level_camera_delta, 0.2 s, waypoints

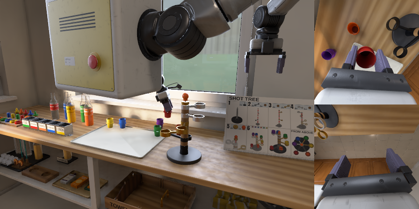R 374 56 754, 0 100 0, 96 0 -28, 94. L 67 305 1185, 37 93 -5, -15 0 -99, 46. Base. Camera 1294, 0 23 97, 100 0 0

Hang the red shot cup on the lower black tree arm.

R500500500500500500500 L541512450499521500498 B500500500
